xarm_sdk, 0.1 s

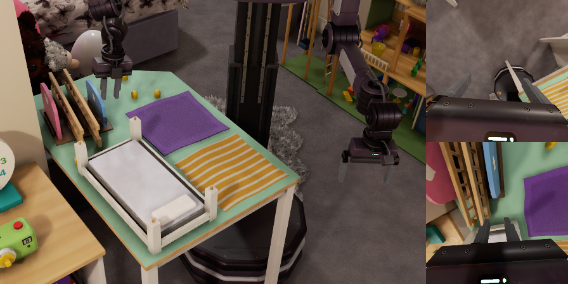R 105 -452 896, 14 -13 -98, -44 88 -17, 30. L 450 264 909, 0 -1 -100, 0 -100 1, 110. Base. Camera 1531 -169 1964, -75 2 -66, 0 100 4
right.set_servo_cartesian([104.5, -452.0, 896.5, -169.9, 3.8, -152.6])
right.set_gripper_position(231)
left.set_servo_cartesian([449.8, 263.8, 909.0, 179.5, 0.1, -0.1])
left.set_gripper_position(850)
base.move(0.0, 0.0, 0.0)

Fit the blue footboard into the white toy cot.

right.set_servo_cartesian([53.0, -458.6, 910.9, -174.0, 1.4, -152.3])
left.set_servo_cartesian([449.8, 263.8, 908.9, 179.5, 0.1, -0.1])
base.move(-0.1, 0.0, 0.0)
